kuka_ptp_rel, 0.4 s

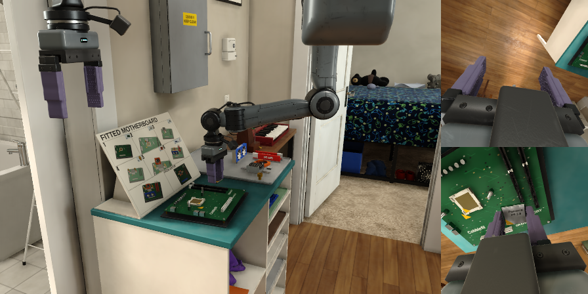R joints -8 1 -12 94 11 -88 19, 364 -181 866, -4 0 -100, -29 -96 1, 39. L joints 127 63 -133 105 -77 13 128, 450 419 1219, 0 0 -100, 0 -100 0, 94. Torso joints 629. Base. Camera 65 946 1321, 23 -93 -28, -97 -24 0

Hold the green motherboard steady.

R: PTP_REL {A1 8.04, A2 -1.82, A3 -9.00, A4 -10.63, A5 -1.35, A6 4.22, A7 0.76}
R: GRIP(33.8)
L: PTP_REL {A1 0.00, A2 0.03, A3 0.00, A4 0.05, A5 -0.01, A6 -0.01, A7 0.02}
